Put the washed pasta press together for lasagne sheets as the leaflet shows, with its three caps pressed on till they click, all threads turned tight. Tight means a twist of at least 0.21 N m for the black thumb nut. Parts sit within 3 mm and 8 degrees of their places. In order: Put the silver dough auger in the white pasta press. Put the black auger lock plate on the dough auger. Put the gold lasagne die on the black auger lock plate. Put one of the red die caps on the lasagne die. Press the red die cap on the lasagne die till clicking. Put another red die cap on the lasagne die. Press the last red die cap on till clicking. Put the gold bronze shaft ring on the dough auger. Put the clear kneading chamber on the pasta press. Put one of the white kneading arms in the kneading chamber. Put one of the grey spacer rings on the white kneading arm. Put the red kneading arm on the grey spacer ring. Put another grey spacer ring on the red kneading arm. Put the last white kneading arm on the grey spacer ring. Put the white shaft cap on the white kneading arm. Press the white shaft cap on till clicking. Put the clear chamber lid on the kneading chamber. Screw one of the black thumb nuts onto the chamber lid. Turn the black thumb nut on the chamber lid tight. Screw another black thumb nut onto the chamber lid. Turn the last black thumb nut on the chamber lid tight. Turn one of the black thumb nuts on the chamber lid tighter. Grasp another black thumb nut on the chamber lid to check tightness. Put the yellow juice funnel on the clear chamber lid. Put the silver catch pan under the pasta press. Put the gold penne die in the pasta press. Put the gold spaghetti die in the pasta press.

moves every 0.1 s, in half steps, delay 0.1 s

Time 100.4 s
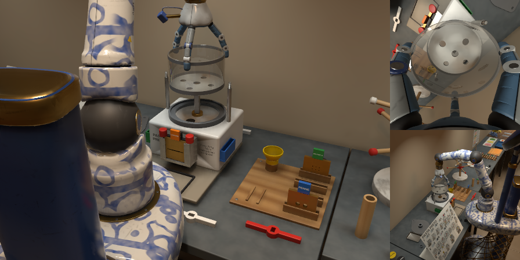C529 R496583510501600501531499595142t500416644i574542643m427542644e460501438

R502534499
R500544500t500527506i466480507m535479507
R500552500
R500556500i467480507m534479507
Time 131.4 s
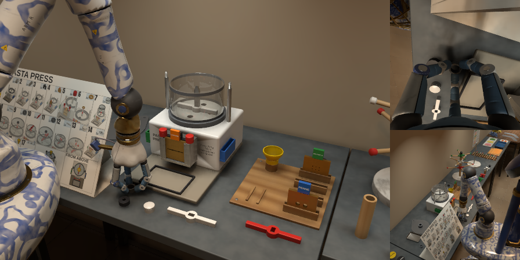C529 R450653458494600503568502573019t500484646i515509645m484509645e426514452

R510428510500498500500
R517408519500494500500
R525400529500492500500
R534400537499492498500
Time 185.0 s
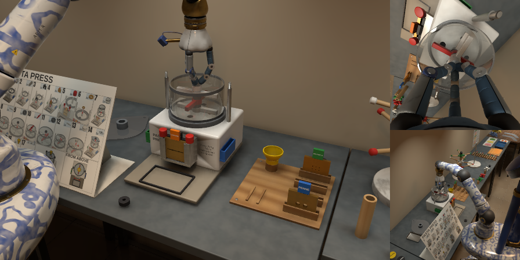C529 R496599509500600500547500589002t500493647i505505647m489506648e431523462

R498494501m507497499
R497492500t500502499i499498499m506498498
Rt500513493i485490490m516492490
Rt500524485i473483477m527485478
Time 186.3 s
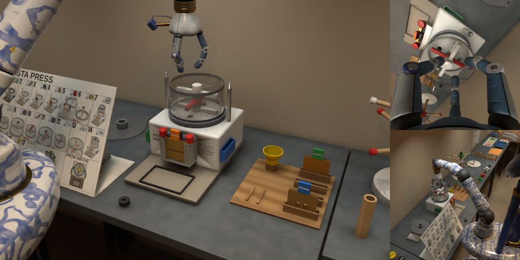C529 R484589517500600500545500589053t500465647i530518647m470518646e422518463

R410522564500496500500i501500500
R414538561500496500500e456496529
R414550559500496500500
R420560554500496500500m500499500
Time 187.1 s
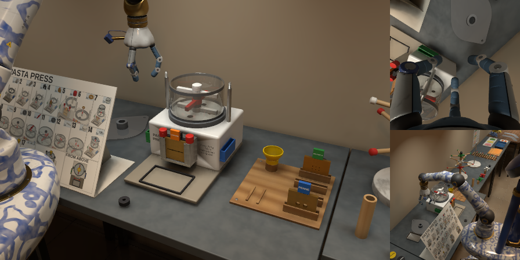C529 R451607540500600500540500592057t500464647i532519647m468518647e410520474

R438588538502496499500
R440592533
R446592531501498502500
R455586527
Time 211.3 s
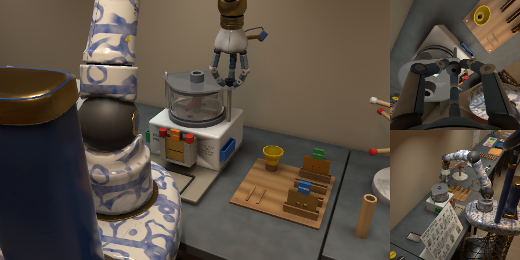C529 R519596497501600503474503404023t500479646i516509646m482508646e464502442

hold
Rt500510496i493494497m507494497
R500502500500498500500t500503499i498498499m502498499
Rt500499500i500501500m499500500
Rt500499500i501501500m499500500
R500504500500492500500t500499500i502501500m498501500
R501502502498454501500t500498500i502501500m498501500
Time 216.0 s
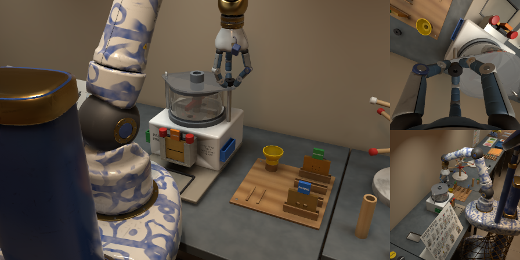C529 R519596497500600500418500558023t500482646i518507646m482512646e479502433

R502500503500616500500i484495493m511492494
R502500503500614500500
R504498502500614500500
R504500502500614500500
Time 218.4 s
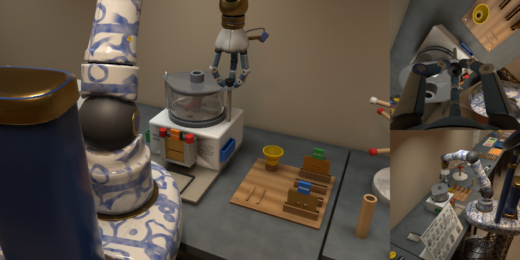C529 R519596498500600500474500404023t500482646i516508646m481511646e465504444

Rt500503499i496499499m503498499
Rt500499500i501500500m499500500
R497500500500492500500t500499500i501501500m499501500
R497500500500454500500t500498500i501501500m499501500
R499500498500412500500t500498500i501501500m498501500
R500500500500388500500t500496500i503502500m497502500
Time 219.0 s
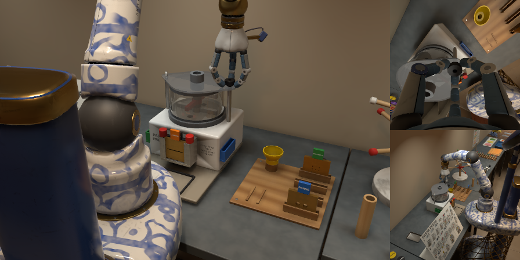C529 R519596498500600500495500400028t500479646i519509647m479512646e466503443

R500500500500386500500t500497499i503502499m498501500
R500498500501386502500i503502500
R502498499501386502500t500498500i502502500
R502500499501386502500i502502500
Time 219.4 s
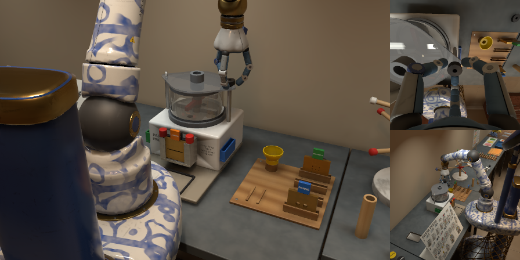C529 R519596498500600500571500429034t500475646i522511646m477513646e469503441

R500500500502386499500i501502500
R500500500502386499500
R500500500500386500500
R500500500500386503500
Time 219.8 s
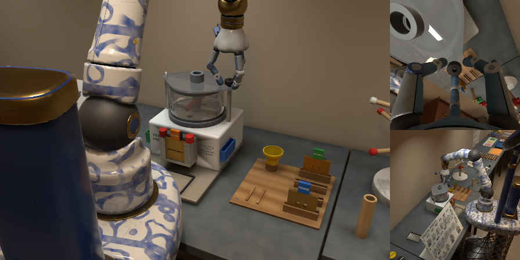C529 R519596498501600500600499505036t500474646i523513646m477513646e471502439

R500498500501386502500
R500498500501384502500
R500500500500386500500
R500500500500386500500
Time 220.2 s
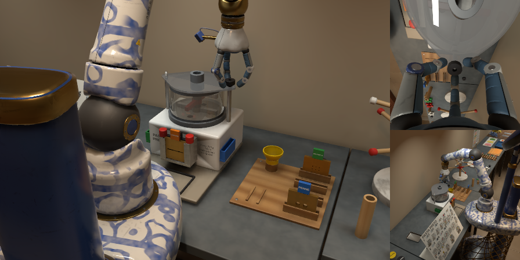C529 R519596498500600500572500570036t500474646i523513646m477513646e473502438

R500500500500386500500
R502498499500386500500
R500500500501386502500
R500500500501386502500
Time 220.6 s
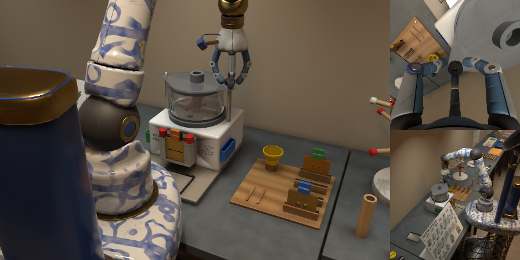C529 R519596498500600500487500599036t500474646i523513646m477513646e476502436

R500500500502386499500
R500500500502386499500e517502487
R499500498500386500500
R502498499500384500500
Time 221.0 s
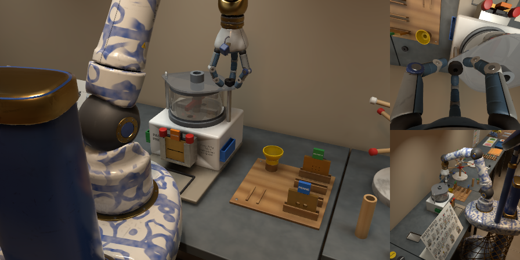C529 R519596498500600500425500566036t500474646i523513646m477513646e479502434

R500498500500386500500
R500500500500386500500
R500500500501384502500t500502500i498499500m502499500
R500500500501386502500t500504500i496498500m504498500
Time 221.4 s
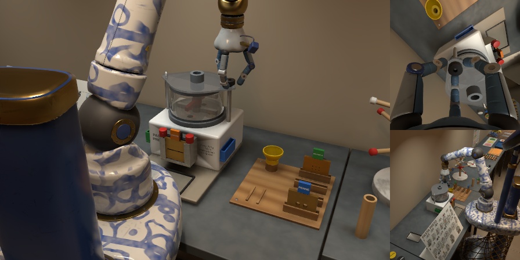C529 R519596498500600500402500478036t500474646i523513646m477513646e482503432

R500500500500392500500m504498500
R500500500500432500500t500504500i496498500m504498500
Rt500504500i496498500m504498500
Rt500504500i496498500m500501500
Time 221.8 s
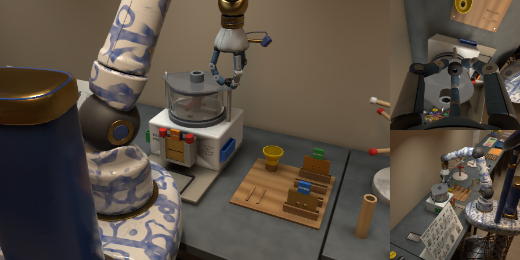C529 R519596498500600500433500426027t500479646i518511646m481511647e484503431

R500500500500508500500t500499500i498499500
R500500500500546500500t500503498i495497497m507496497
R499500498500588500500t500507497i491495495m512493495
R498500501500610500500t500508497i490495495m512492495
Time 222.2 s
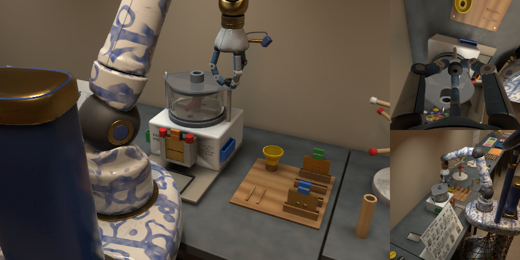C529 R519597498500600500419500442025t500480646i517509646m482512647e483503431

R500498500499614498500t500508497i488496495m512492494
R500498500499614498500t500509497i486495494m512491494
R501500502500616500500t500509496i486495493m513490493
R501500502500614500500
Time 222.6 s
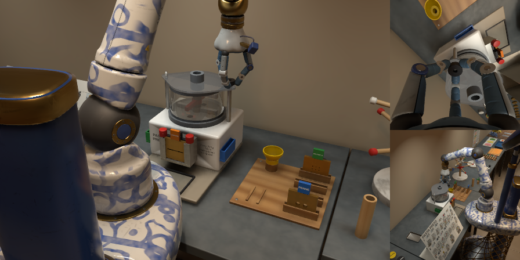C529 R519597497500600500401500511023t500481646i517508646m483512646e480503433

R501500502500614500500i485495493
R501498502500614500500i485496493
R501498502500614500500
R501500502498616501500
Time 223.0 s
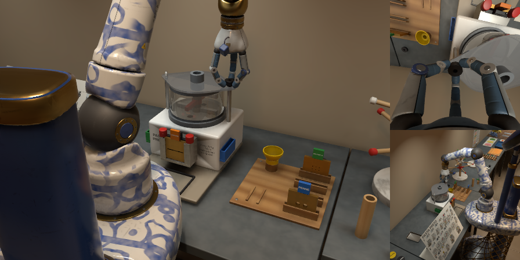C529 R519597497500600500449500586023t500481646i518508646m483512646e477502435

R503500500498614501500
R503500500499616498500
R503498500499614498500
R503500500500614500500
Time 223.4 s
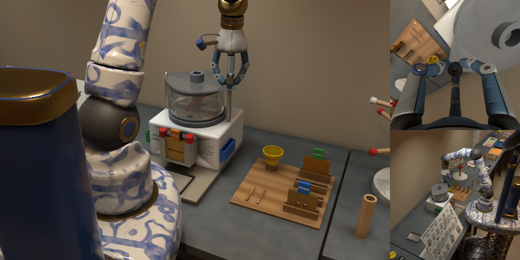C529 R518597497500600500519500598023t500481646i518508646m483511646e475502436

R503500500500614500500i484498493m512490493
R504498499500614500500
R504500499500614500500
R504500499498614501500
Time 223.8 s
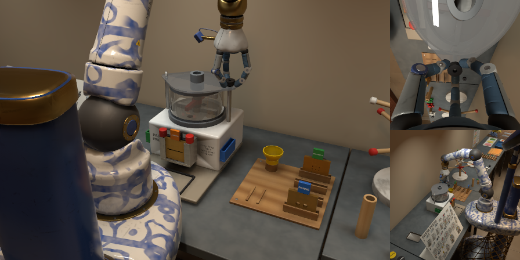C529 R519597498500600500590500543023t500481646i517508646m483511646e472502438

R503500498497616500500
R503500498499614498500
R503500498499614498500
R502500496500616500500
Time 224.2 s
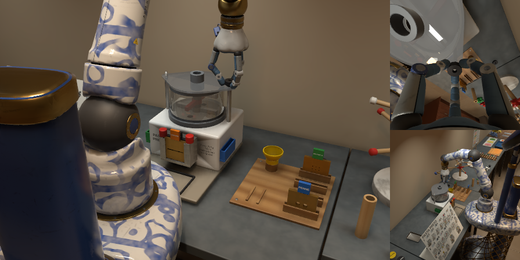C529 R519597498500600500593500462023t500481646i517508646m482510646e470503440

R500500497500614500500
R500500497500614500500i486498494
R500500497497616500500
R500500497497614500500
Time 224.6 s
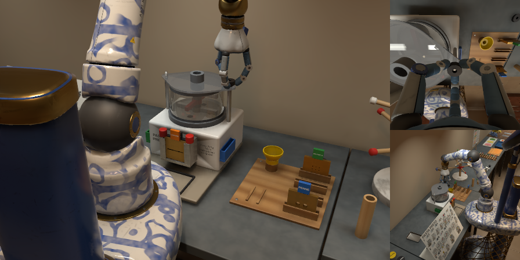C529 R519597498500600501544501410023t500481646i516508646m482510646e468503442

R499500498498606501500
R499500498500568500500
R500500500500526500500
Rt500508497i488499496m512492495
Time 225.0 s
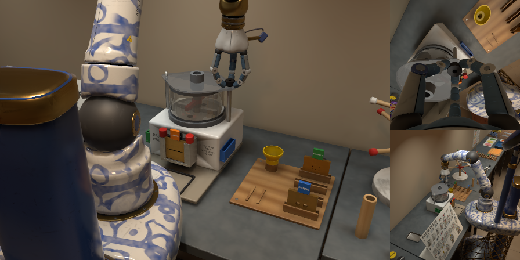C529 R519597498500600500474500403023t500481646i516508646m482510646e466504444

Rt500506498i491500497m510494496
Rt500505499i493500498m508495497
Rt500502499i498499499m503498499
Rt500499500i500500499m500500499
Ri501500499m499500499
R499500498500492500500t500498500i501501500m499501500
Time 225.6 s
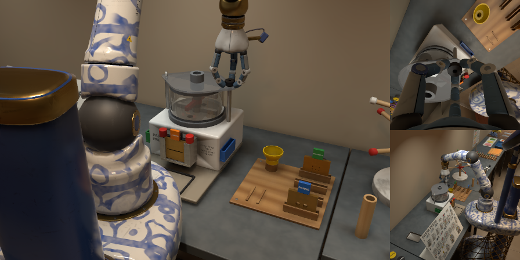C529 R519597498500600500474500403025t500480646i517509646m481511647e466504444

R499500498500454500500t500498500i502501500m498501500
R500500500500414500500t500496499i503502500m497502500
R500498500500392500500
R500498500502386499500i501501500
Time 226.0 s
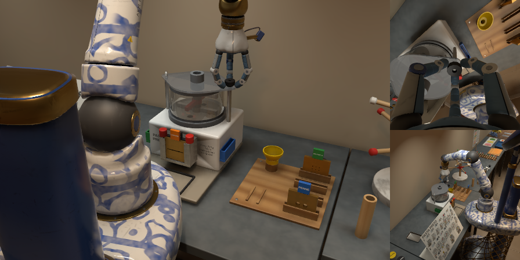C529 R519597498500600500516500401032t500476646i520510646m478513646e467503443

R500498500503386500500t500499500i502502500
R500500500501386502500t500499501i502502501
R500500500500386500500
R500500500500386500500
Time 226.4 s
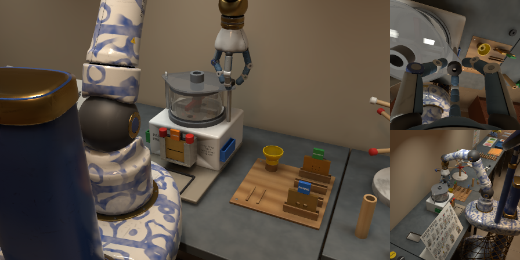C529 R519597498500600500578500437035t500475646i522512646m477513646e469503441

R500500500501386502500
R502500499501384502500
R500498500502386499500
R500498500502386499500
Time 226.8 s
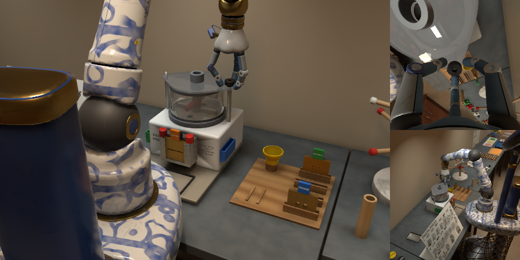C529 R519597498500600500599500515036t500474646i522513647m477513646e472503439

R500500500500386500500
R500500500500386500500
R500500500500386500500
R500498500501386502500
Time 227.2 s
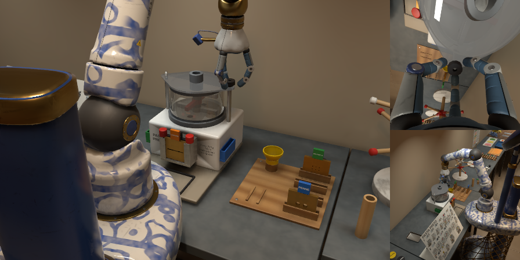C529 R519597498500600500556500583036t500474646i523513647m477513646e474502437

R502500499500384500500
R500500500500386500500
R500500500500386500500
R500498500500386500500
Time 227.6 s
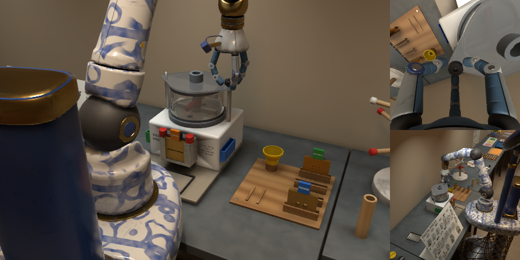C529 R519597498500600500466500594036t500474646i523513647m477513646e477502435

R500500500500386500500
R500500500500384500500e519502488
R500500500500386500500
R502498499501388502500
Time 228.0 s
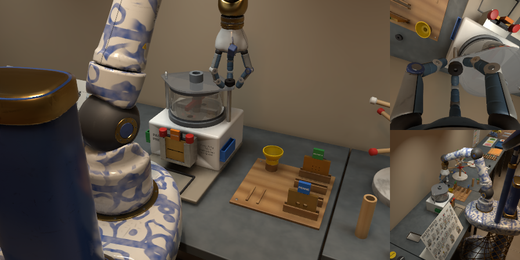C529 R519597498500600500412500548036t500474646i523513647m477513646e479503434

R499500498501386502500
R498500501500384500500t500502500i497499500m502499500
R500500500500386500500t500504500i495498500m504497500
R500500500500394500500t500504500i495497500
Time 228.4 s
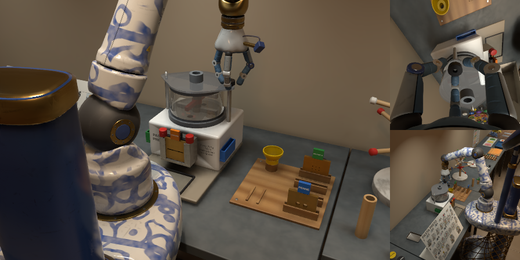C529 R519597498500600500409500458034t500475646i521513647m478513646e483503431

R502500499500432500500t500504500i495497500m504497500
Rt500504500i495497500m501500500
Rt500504500i498499500m501501500
R500500500500508500500t500501499i497498498m504499498
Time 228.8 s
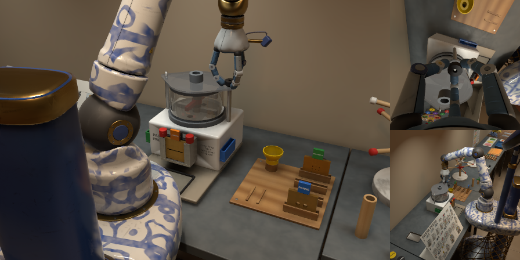C529 R519597498500600499433500426026t500479647i517510647m480510647e484504431

R500500500500546500500t500505498i492495496m510496496
R500500500500588500500t500507497i489493495m513494495
R500498500500610500500i489494495
R500498500500614500500t500508497i487494494m512492495
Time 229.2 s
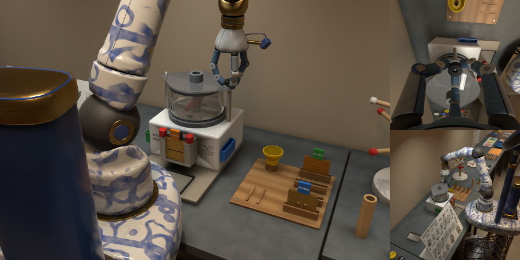C529 R519597498500600500413500450024t500480646i517509647m482511646e483503432

R500500500500614500500t500509496i485494493m512491494
R500500500499616498500t500510495i484494492m512491493
R500500500499616498500m512490493
R501500502500614500500t500509496
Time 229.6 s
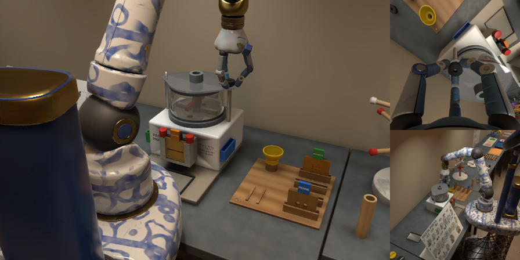C529 R519597497500600500408500540023t500481646i517509647m482510646e479503434

R501498502500614500500i484495492
R501498502500614500500
R501500502499616498500
R503500500499616498500
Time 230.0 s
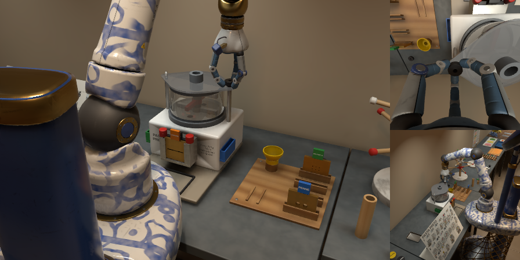C529 R519597497500600500458500591023t500480646i517509647m482509646e477502435

R503498500500614500500
R503498500500614500500
R503500500500614500500
R503500500500616500500
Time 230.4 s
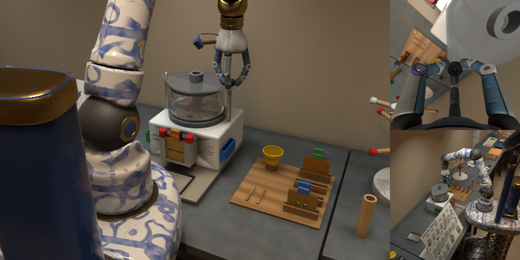C529 R519597498500600500548500588023t500480646i517509646m482509646e474502437

R503500500500616500500
R504500499498614501500
R503500498498614501500
R502500499499616498500
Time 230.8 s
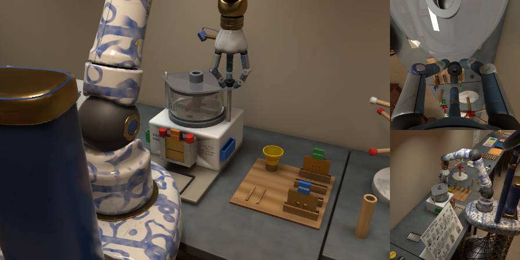C529 R519597498500600500594500534023t500480646i517509646m482508646e472503439

R502500499499614498500
R502500499499616498500
R502500499498616501500
R502500499500614500500
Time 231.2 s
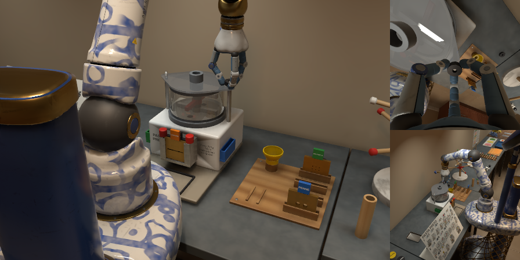C529 R519597498500600500583500444023t500480646i516509646m481508646e469503441

R502500499499612498500
R502500499499614498500
R502500499498616501500
R500500500500608500500
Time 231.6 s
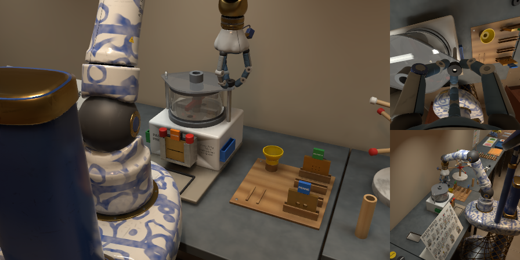C529 R519597498500600500515500401023t500480646i516509646m481508646e467504443

R500500500499568498500
hold
Rt500507497i489497496m508495496
R500500500500500500500t500508497m509495496
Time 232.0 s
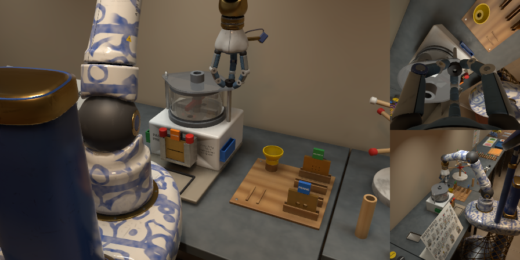C529 R519597498500600500474500403024t500480646i516510646m481509646e465504444

Rt500506497i491497496m508496497
Rt500502499i497499498m503498499
Rt500499500i500500499m500499500
Rt500499500i501500500m499500500
R500500500500492500500t500498500i501501500m498501500
R500500500500454500500t500498500i502501500m498501500
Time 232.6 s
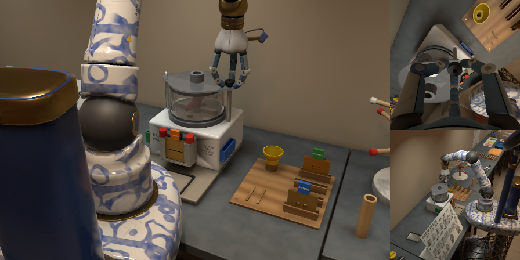C529 R519597498500600500476500403027t500478646i518510647m480509646e465504444

R500500500500412500500t500496500i503502500m496502500
R502500499500390500500m497503500
R502500499500386500500m497502500
R500500500501386502500t500498500m498502500
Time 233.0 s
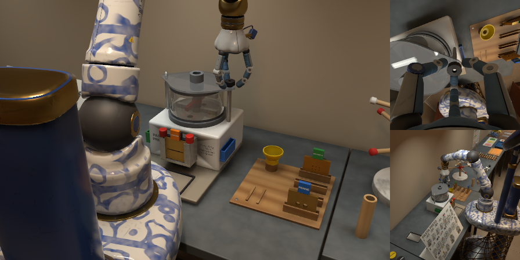C529 R519597498500600499546499411035t500475646i521512647m476512646e468503442

R500500500501386502500m500501500
R500500500503386500500m501499500
R500500500502384499500t500501500
R499500498500386500500t500501500m501499500
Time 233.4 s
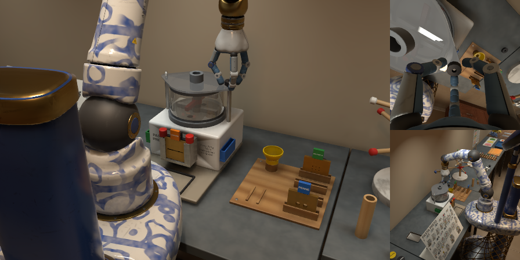C529 R519597498500600500597500474035t500474646i521512647m476512646e470503440

R500500500500386500500
R500500500501386502500
R500498500501386502500
R497500500500386500500i501496499
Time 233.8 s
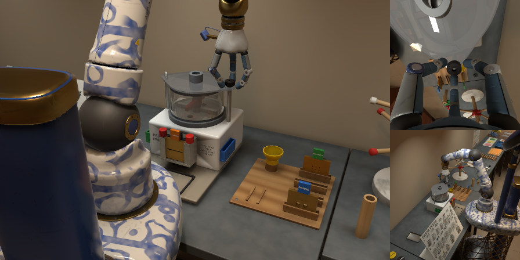C529 R520597498500600500585500553036t500475646i519518647m477511646e473503438

R496500501500384500500i501495499
R494498499500384500500i503492500
R496498498500386500500i504493500
R502500499500386500500i504498500m500501500
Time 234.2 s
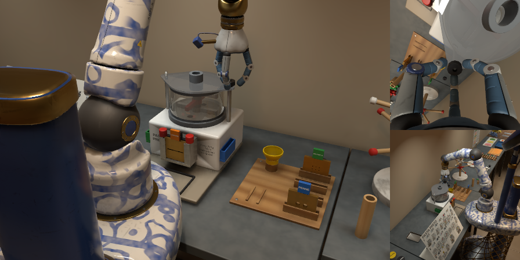C529 R519597498501600500528500596034t500475646i520514646m477511646e475502437

R500500500501386502500
R500500500500384500500t500499501i502501501
R500500500500386500500e519502488
R500500500500386500500m500501500
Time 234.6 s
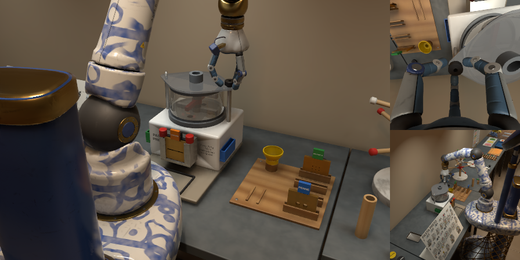C529 R519597498500600500440500580036t500474647i523513646m477512646e478503435

R502500499500384500500
R500500500500384500500
R500500500500386500500
R500500500500386500500
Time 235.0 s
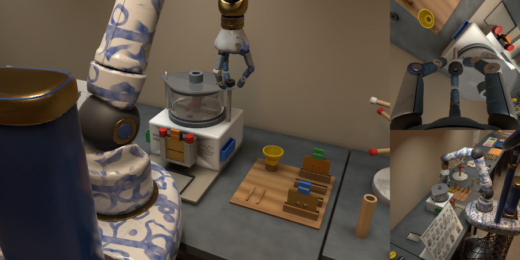C529 R519597498500600500402500519037t500474647i523513647m477513646e480503433

R500500500501386502500t500504499i498499500m502499500
R500500500501386502500t500506500i495497500m504498501
R500500500500392500500m504498500
R500500500500432500500t500505500i495497500m504498500
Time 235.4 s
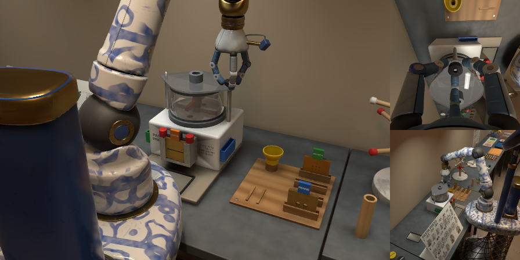C529 R519597498500600500425500434029t500479647i519511647m479511647e484504431

R500500500500474500500t500506500i495497500m500501500
Rt500501500i499499500m501501500
R499500498500508500500t500506497i492495496m509496496
R499500498500546500500t500511494i486491491m516491492
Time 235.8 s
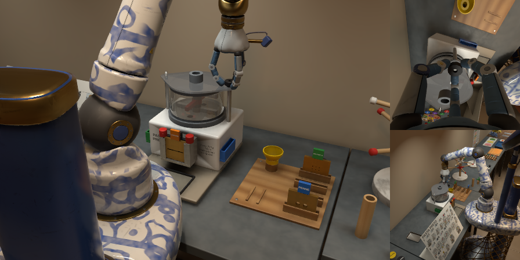C529 R519597498500600500432500427026t500481647i518510647m480511647e484504431

R500500500500584500500i486492492m514492493
R500500500500604500500t500511495i486492493
R500498500500610500500t500512494i484491491m515490492
R500498500499612498500t500514493i482490490m517488491
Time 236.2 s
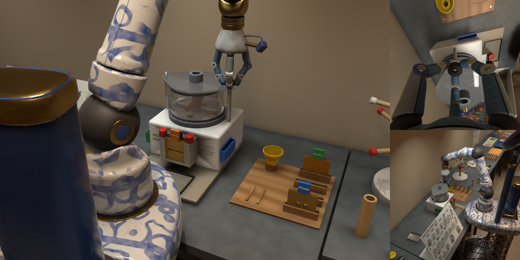C529 R519597497500600500403500476024t500482646i517510646m482511646e482503432

R501500502499610498500i481490489m517488490
R501500502500610500500
R501500502500608500500
R501500502500610500500
